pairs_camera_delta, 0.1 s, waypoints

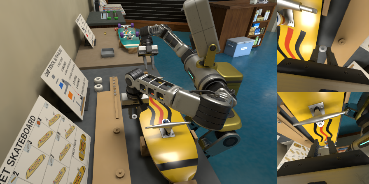R 63 -138 998, 10 99 -7, 99 -9 13, 29. L -18 104 792, -3 74 67, -99 9 -14, 25. Base. Camera 645, -1 -83 -56

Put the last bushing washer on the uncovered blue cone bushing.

R: position x=+0 y=+0 z=+0 rotation rx=+0.3 ry=+0.0 rz=+0.0 | L: position x=+80 y=+0 z=-42 rotation rx=+3.6 ry=-0.1 rz=+0.0 grip=-25 | base forward=+0 left=+0 turn_left=+0.0
